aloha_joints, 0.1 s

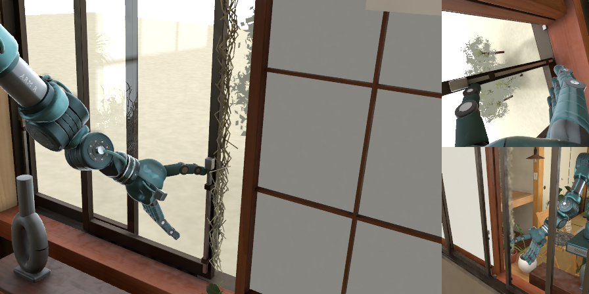R joints -88 32 114 24 -18 -158, 167 681 943, 40 72 -56, -24 -50 -83, 126, tips 0 -75 144, 35 74 147, 12 74 147, -12 74 147, -35 74 147. Camera 745 -156 1416, -48 82 -32, 85 52 5
[-1.544, 0.557, 1.996, 0.414, -0.306, -2.758, 1.00, 0.000, -0.075, 0.144, 0.035, 0.074, 0.147, 0.012, 0.074, 0.147, -0.012, 0.074, 0.147, -0.035, 0.074, 0.147]

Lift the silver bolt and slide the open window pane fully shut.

[-1.568, 0.600, 1.922, 0.530, -0.199, -2.639, 1.00, 0.000, -0.105, 0.124, 0.035, 0.074, 0.147, 0.012, 0.074, 0.147, -0.012, 0.074, 0.147, -0.035, 0.074, 0.147]
